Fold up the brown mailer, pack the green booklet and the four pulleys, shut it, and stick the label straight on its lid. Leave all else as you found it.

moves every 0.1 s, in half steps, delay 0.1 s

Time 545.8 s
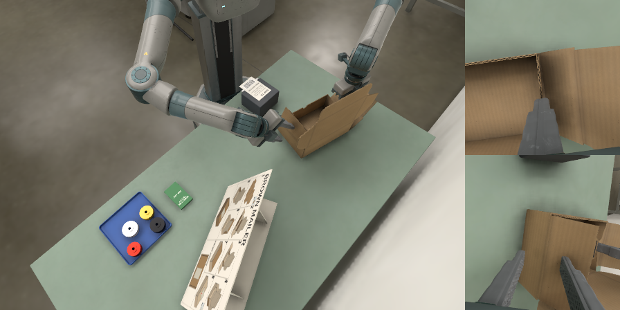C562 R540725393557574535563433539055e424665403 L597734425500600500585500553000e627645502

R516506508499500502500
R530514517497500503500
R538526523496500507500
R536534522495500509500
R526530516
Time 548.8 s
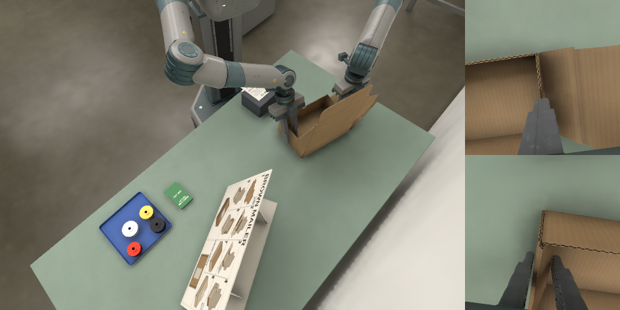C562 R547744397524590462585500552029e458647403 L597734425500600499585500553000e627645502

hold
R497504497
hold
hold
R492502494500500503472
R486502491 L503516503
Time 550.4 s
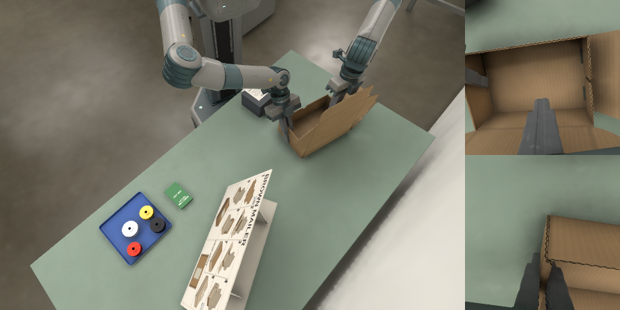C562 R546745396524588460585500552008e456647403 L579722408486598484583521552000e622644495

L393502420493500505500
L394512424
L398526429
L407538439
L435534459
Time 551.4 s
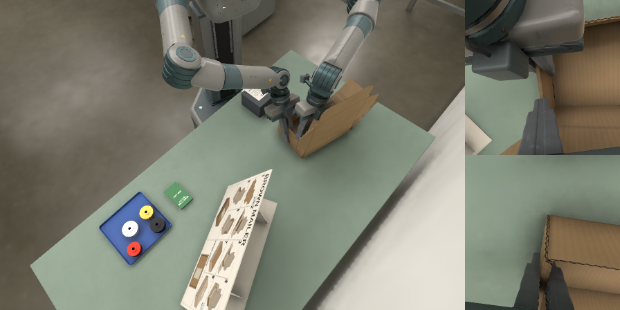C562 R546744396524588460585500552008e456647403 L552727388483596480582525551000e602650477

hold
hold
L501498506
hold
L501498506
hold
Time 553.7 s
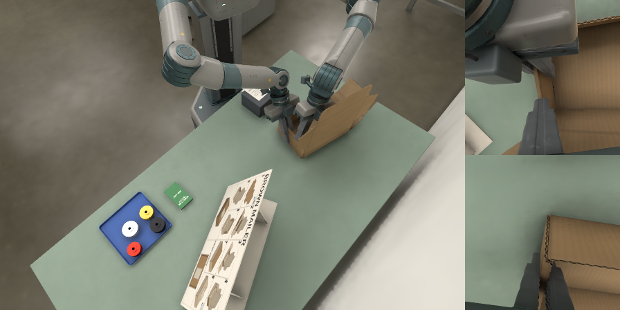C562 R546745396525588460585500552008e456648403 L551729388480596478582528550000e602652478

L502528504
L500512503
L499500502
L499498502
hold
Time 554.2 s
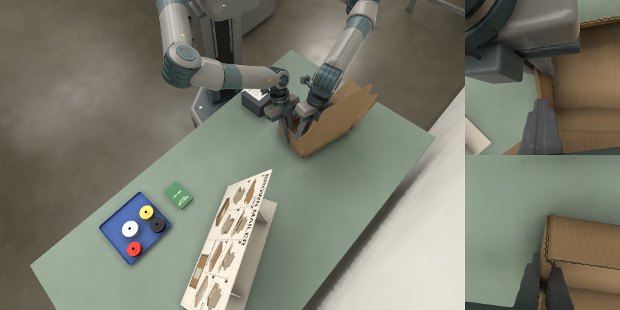C562 R546745396525588460585500552008e456647403 L551729388481596480582526551000e602652477

R499500502500500500500
hold
hold
hold
R499500502500500500514
hold
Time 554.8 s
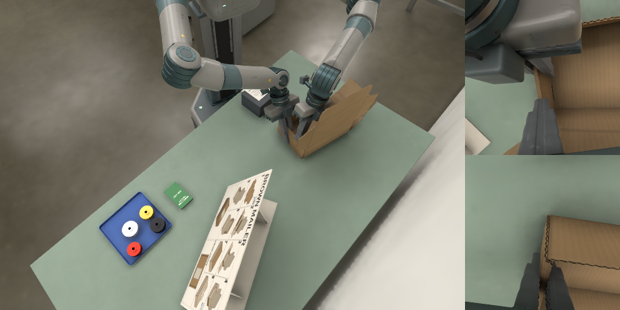C562 R545745396525588460585500552008e456647403 L551729388483596480582525551000e602651477

hold
R499500502500500500487
hold
hold
hold
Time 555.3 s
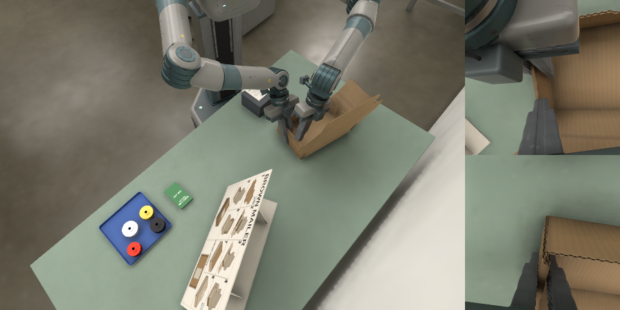C562 R545745396525588460585500552012e456647403 L551729388483596480582525551000e602651477

hold
hold
hold
hold
hold
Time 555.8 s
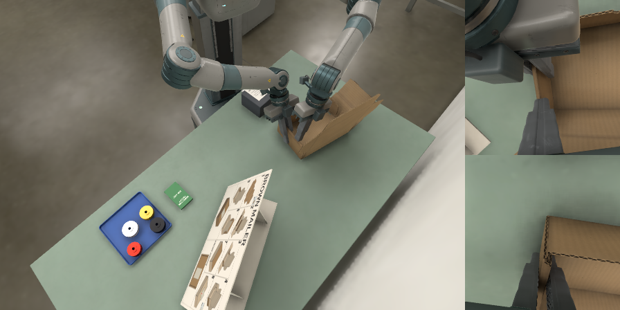C562 R545745396525588460585500552011e456647403 L551729388483596480582525551000e602651477

hold
hold
R500498503500500500497
hold
hold
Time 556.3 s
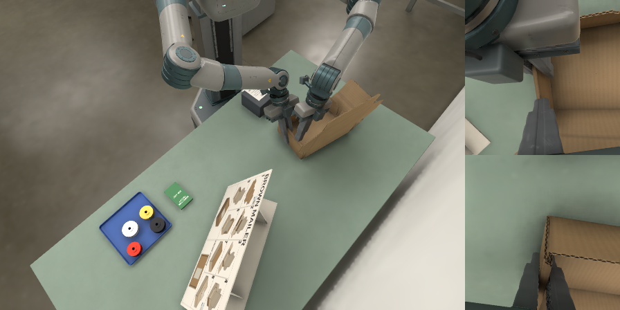C562 R545745396525588460585500552009e456647403 L551729388483596480582525551000e602651477

hold
hold
hold
hold
hold
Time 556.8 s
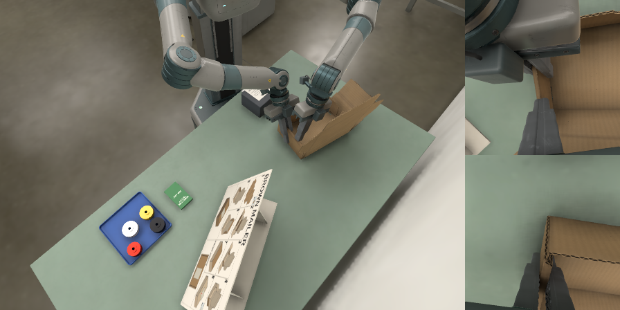C562 R545745396524588460585500552009e456647403 L552729388483596480582525551000e602651477

hold
R500498503500500500497
R500498503500498500505
hold
R500498503 L500498503
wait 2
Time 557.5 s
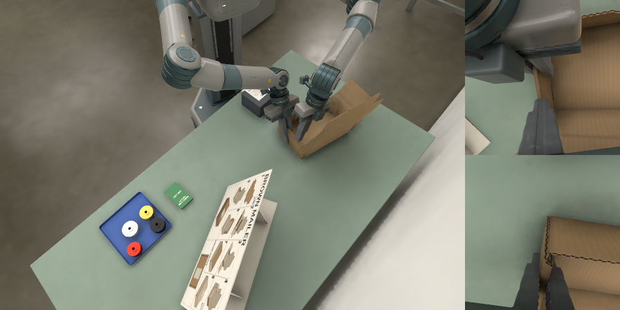C562 R545745396525588460585500553009e456647403 L551729388483596480582525551000e602651477

hold
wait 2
R500498503500500500514
hold
R499498502500500500486
hold
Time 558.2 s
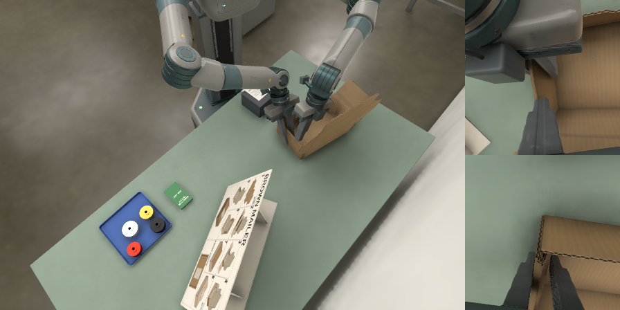C562 R545745396525588460585500553011e456647403 L552729388483596480582525551000e602651477

hold
hold
hold
hold
R500498503500500500496
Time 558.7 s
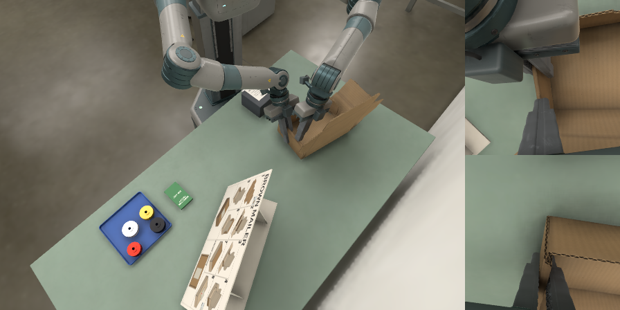C562 R545745396525588460585500553010e456647403 L551729388483596480582525551000e602651477

hold
R502498504500500500495
R503498503500500500514
hold
R500500503500500500496
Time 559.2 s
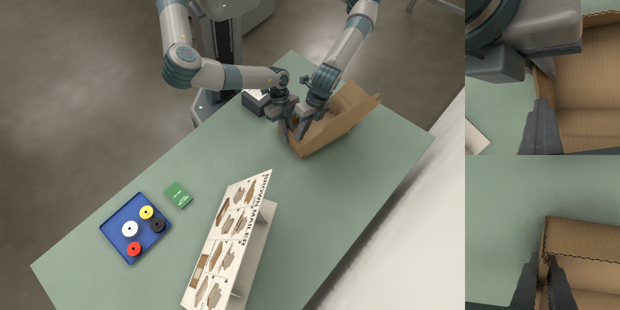C562 R546745396525588460585500553023e456647403 L551729388483596480582525551000e602651477

R499500502
hold
hold
hold
hold
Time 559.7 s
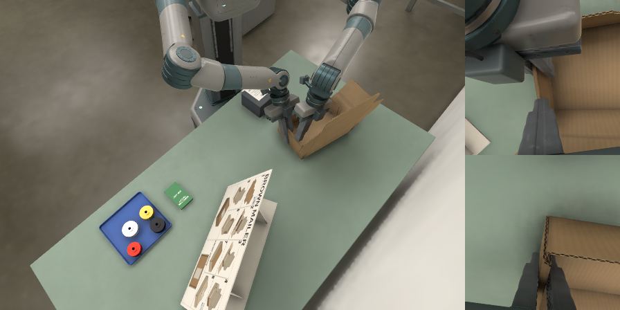C562 R546745396525588460585500552011e456647403 L552729388483596480582525551000e602651477

hold
hold
hold
R499498502500500500497
R499500502
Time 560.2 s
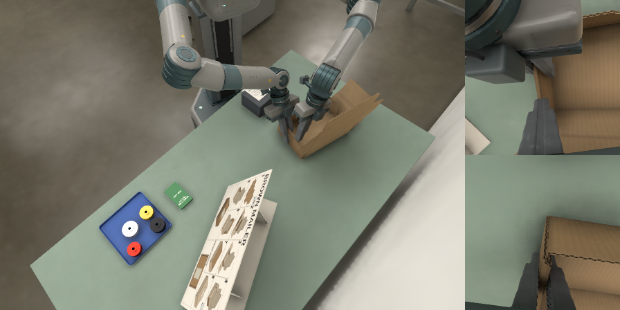C562 R546745396524588460585500552009e456647403 L551729388483596480582525551000e602651477

hold
L499500502
L500510503
L502522504
L503534505
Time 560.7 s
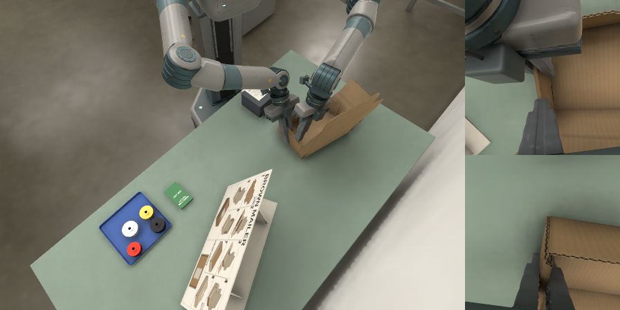C562 R545745396524588460585500552009e456647403 L551729388483596480582526551000e602651477

L503544505
L505546507
hold
hold
hold
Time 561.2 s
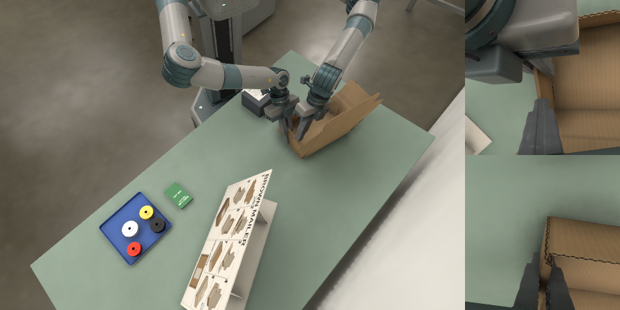C562 R545745396524588459585500552009e456648403 L551729388481596478582528550000e603653478

hold
hold
hold
hold
hold
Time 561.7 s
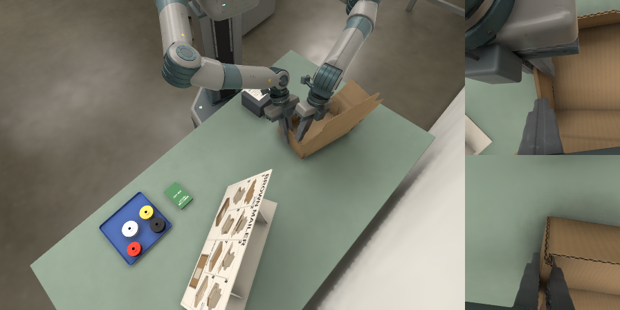C562 R545745396524588459585500552009e456648403 L551729388480596478582528550000e603653478

R499498502500500500504
hold
hold
hold
hold
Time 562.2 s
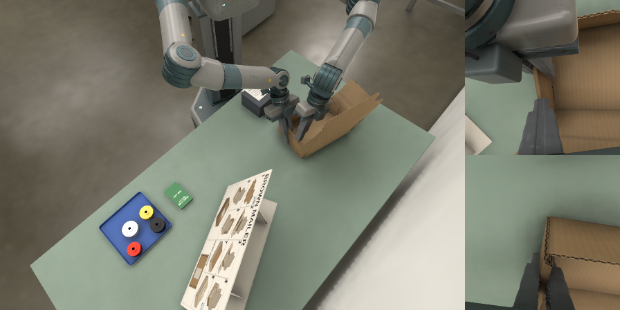C562 R545745396524588459585500552013e456648403 L552730388480596478582528550000e603653478

R500498500 L503544505
hold
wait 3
R501502496
R499502494
hold
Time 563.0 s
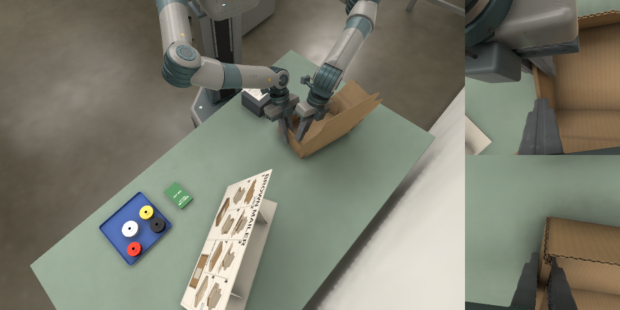C562 R545745396524588459585500552013e456648403 L552730388481596478582528550000e603653478

hold
R500502497500500500497 L503534505
R500502497500500500497 L502524504
R498502496500500500497 L502522504e493500496
hold
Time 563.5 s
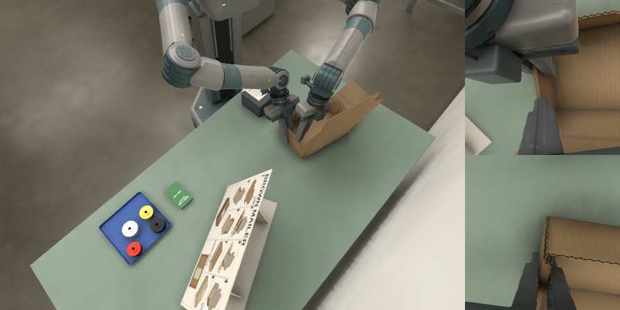C562 R546745396525588460585500552010e456648403 L552730388481596479582528551000e602653478

hold
hold
R500502497500500500497
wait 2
R500506497 L502530504
R500510497 L503538505
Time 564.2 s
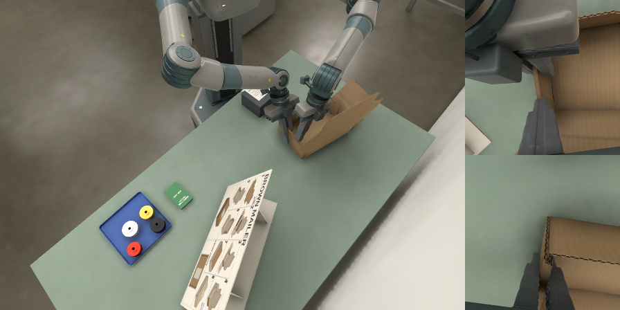C562 R545745396525588460585500552009e456648403 L551730388482596479582527551000e602651477

R500516497 L503544505
R500518497 L503552505
R500520497
hold
L503552505
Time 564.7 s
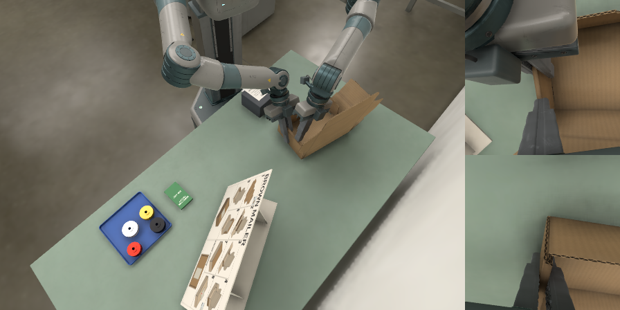C562 R545745396524588460585500552009e456648403 L552730388481596478582528550000e602652478

hold
hold
hold
hold
hold
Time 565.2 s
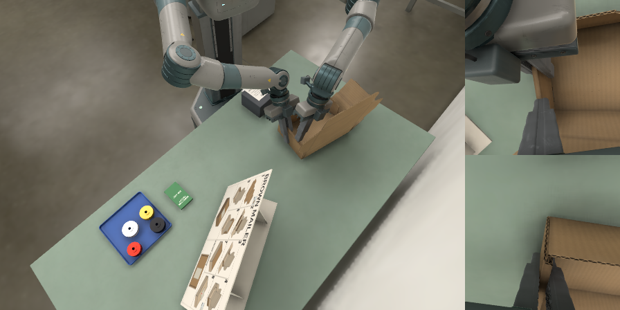C562 R545745396524588459585500552009e456649403 L552730388481596478582528550000e602653478

R500510497500500500505
R500504497
R500502497
L503546505
L502534504
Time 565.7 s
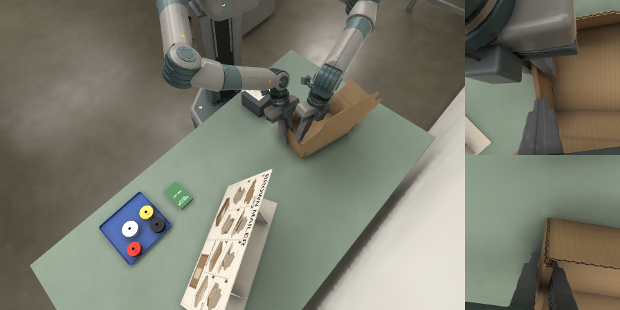C562 R545746396524588459585501552014e456649403 L552730389480596479582528550000e602653478

L502518504
L500502503
L499488502
L499486502
L499486502
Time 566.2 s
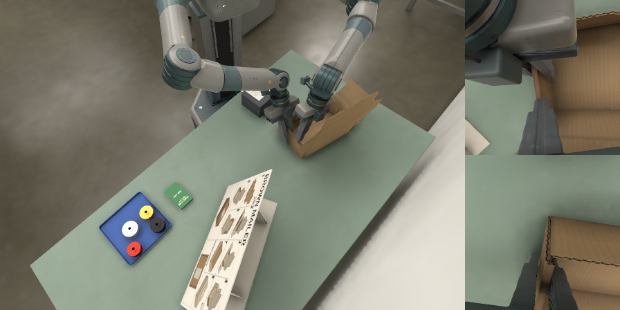C562 R546746395524588460585500552014e456649403 L552730388482596480582526551000e602651477

hold
hold
hold
hold
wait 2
R499498504
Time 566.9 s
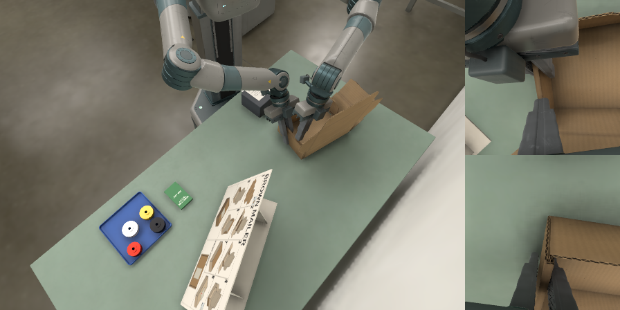C562 R545746395524588460585500552014e456648403 L552728388483596480582525551000e602651477

R499498507
hold
hold
hold
hold
R499500502500500500493 L520474519
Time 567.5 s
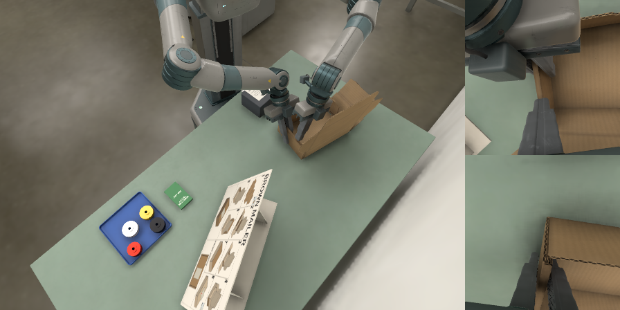C562 R545745396524588460585500552014e456648403 L552728388483596480582525551000e602651477

L545452537e546470532
L574436558e572460557
L591438572e584462571
R500502503 L600448583e589470584
R500504503 L602452587500500503500e590480592
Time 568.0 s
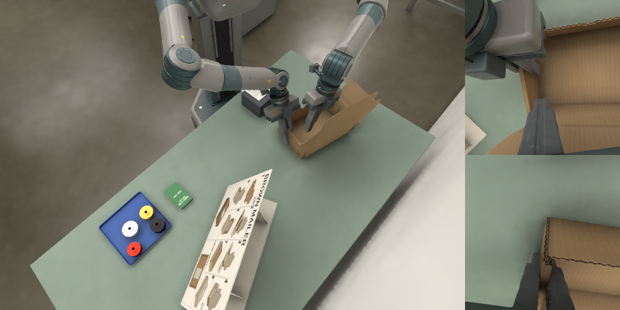C562 R545746396525588460585500552009e456648403 L563719397483596479582526551000e615643488

L600462593499500504500e588486598
L599468597498500509500e587496608
L596476600498502509500e582500614
L597478603498502512500
L595478602498502512500
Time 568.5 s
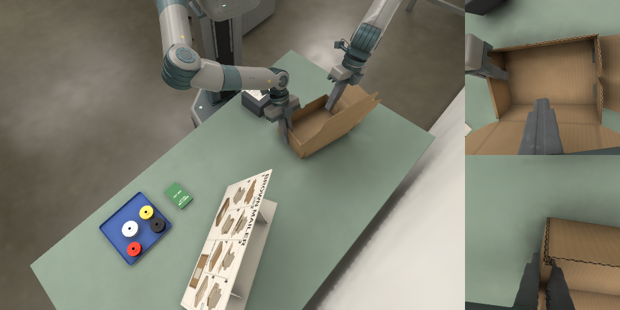C562 R545746396525588460585500552009e455648403 L581713413480595478581529550000e630641506

L595478602498502512500
L598482598497502510500
L600486595495502512500e546512623
L606490585496502515500
L611496576495502519500
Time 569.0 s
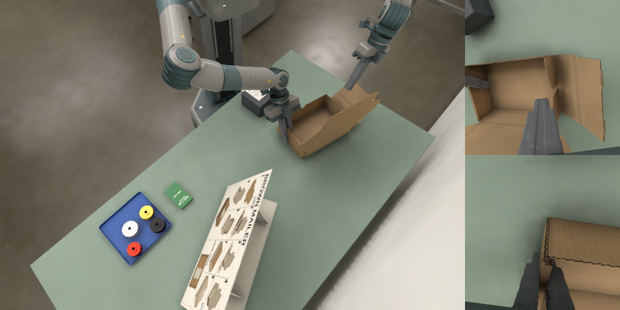C562 R545746396524588460585500552009e455648402 L603709435471592475579538548000e645644536

L616502567493502521500
L618510561493502521500
L609534553493502521500e509536562
L592560542493502521500
L567594532493502518500
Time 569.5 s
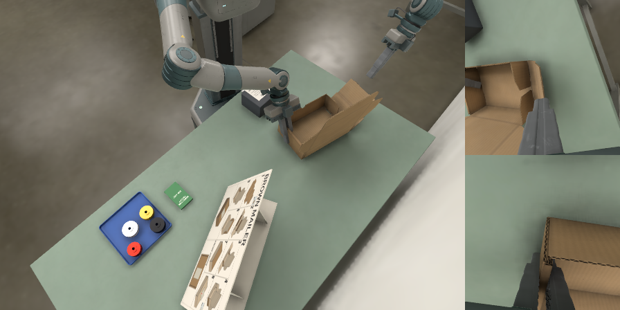C562 R545746396524588460585500552009e456648403 L625711447458586472573551545000e648651552

L544610518494502516500
L522588511
L510550503
L502516501
hold
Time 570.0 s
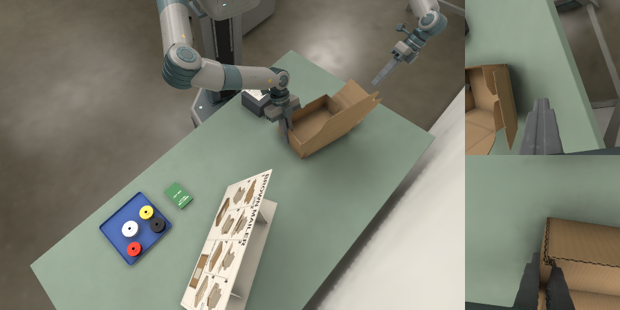C562 R545746396524588459585500552009e456648403 L633728450450581470569558543000e647659553

hold
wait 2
L496498499
hold
L496496499
hold
